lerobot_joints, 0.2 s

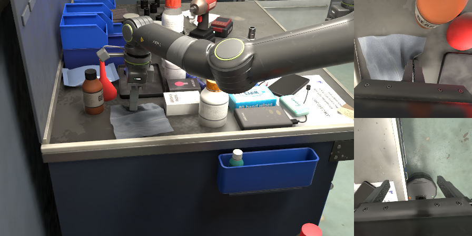R joints 60 -21 57 -5 -115 28, 596 66 992, 0 0 -100, 0 -100 0, 110. L joints 18 68 49 57 -87 57, 403 754 924, -2 10 -99, 100 0 -2, 2. Torso joints 760. Camera -534 794 1496, 82 -14 -55, -15 -99 3
{"right_j1.pos": 60.3, "right_j2.pos": -20.9, "right_j3.pos": 57.5, "right_j4.pos": -4.7, "right_j5.pos": -114.9, "right_j6.pos": 28.2, "right_grip.pos": 100, "left_j1.pos": 18.0, "left_j2.pos": 67.9, "left_j3.pos": 48.9, "left_j4.pos": 57.0, "left_j5.pos": -87.2, "left_j6.pos": 56.7, "left_grip.pos": 2, "t1.pos": 760.4}

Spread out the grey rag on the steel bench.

{"right_j1.pos": 60.3, "right_j2.pos": -20.9, "right_j3.pos": 57.5, "right_j4.pos": -4.7, "right_j5.pos": -114.8, "right_j6.pos": 28.2, "right_grip.pos": 100, "left_j1.pos": 12.9, "left_j2.pos": 70.7, "left_j3.pos": 53.5, "left_j4.pos": 61.9, "left_j5.pos": -86.8, "left_j6.pos": 58.9, "left_grip.pos": 4, "t1.pos": 760.6}
